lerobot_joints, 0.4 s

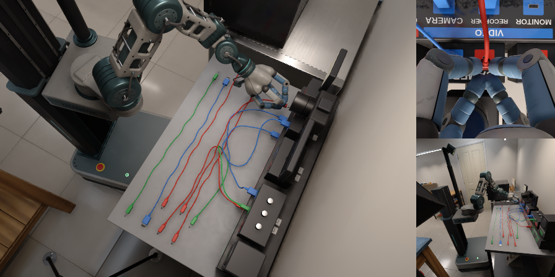R joints 25 -69 30 117 44 -7 -1, 705 85 143, 83 -16 -53, 50 63 60, 8, tips 0 -17 156, 17 0 155, 0 9 152, -9 0 152. Torso joints 564. Base. Camera 588 -470 1035, -9 37 -93, 96 27 2
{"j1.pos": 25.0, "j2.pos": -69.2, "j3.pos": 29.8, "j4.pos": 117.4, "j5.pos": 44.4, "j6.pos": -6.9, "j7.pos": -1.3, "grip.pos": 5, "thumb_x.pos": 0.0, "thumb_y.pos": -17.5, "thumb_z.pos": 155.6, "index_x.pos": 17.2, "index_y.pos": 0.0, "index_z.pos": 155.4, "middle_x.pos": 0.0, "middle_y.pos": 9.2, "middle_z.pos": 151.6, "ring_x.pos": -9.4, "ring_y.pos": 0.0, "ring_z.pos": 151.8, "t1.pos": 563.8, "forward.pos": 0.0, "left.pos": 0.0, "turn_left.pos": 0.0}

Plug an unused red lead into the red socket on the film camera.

{"j1.pos": 24.8, "j2.pos": -66.9, "j3.pos": 33.5, "j4.pos": 114.8, "j5.pos": 43.2, "j6.pos": -9.0, "j7.pos": -1.8, "grip.pos": 0, "thumb_x.pos": 0.0, "thumb_y.pos": -5.1, "thumb_z.pos": 149.3, "index_x.pos": -4.2, "index_y.pos": -1.0, "index_z.pos": 143.1, "middle_x.pos": 0.0, "middle_y.pos": -3.2, "middle_z.pos": 143.6, "ring_x.pos": 3.0, "ring_y.pos": 0.0, "ring_z.pos": 143.9, "t1.pos": 563.8, "forward.pos": 0.0, "left.pos": 0.0, "turn_left.pos": 0.0}
